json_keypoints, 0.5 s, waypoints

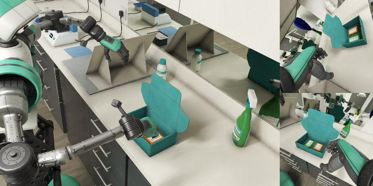R 443 -336 200, -7 42 -90, 93 35 9, 50, tips 15 14 124, 21 79 125, 4 80 125, -13 79 122, -27 81 110. L 461 112 270, 26 16 -95, -78 62 -11, 65, tips 15 -7 125, 21 -86 125, 4 -87 125, -12 -87 122, -27 -89 109. Base. Camera 171 -1093 956, 27 77 -58, 95 -30 5
{"right": {"points": [452.1, -386.0, 308.8, 410.6, -347.8, 197.2, 476.1, -323.5, 203.2], "thumb": [15.2, 14.3, 124.4], "index": [21.1, 79.2, 125.3], "middle": [3.7, 79.7, 125.4], "ring": [-13.0, 79.5, 121.7], "little": [-27.3, 81.2, 109.6]}, "left": {"points": [430.1, 93.0, 384.8, 428.6, 138.0, 265.8, 494.4, 85.9, 275.2], "thumb": [15.1, -7.0, 124.6], "index": [20.9, -86.4, 125.2], "middle": [4.0, -86.6, 125.3], "ring": [-12.4, -87.3, 122.0], "little": [-27.3, -89.2, 109.2]}, "base": [0.0, 0.0, 0.000]}

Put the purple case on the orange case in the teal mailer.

{"right": {"points": [452.0, -386.1, 308.4, 410.4, -348.0, 196.8, 476.1, -323.6, 202.7], "thumb": [15.0, 14.8, 124.4], "index": [21.4, 78.8, 125.3], "middle": [3.7, 79.1, 124.7], "ring": [-13.0, 79.6, 121.7], "little": [-27.3, 81.4, 109.6]}, "left": {"points": [473.6, 260.7, 447.3, 448.8, 280.1, 324.0, 531.9, 270.7, 334.7], "thumb": [15.2, -6.7, 124.5], "index": [20.9, -86.8, 125.2], "middle": [4.0, -86.3, 125.1], "ring": [-12.4, -87.1, 122.0], "little": [-27.4, -89.9, 109.0]}}
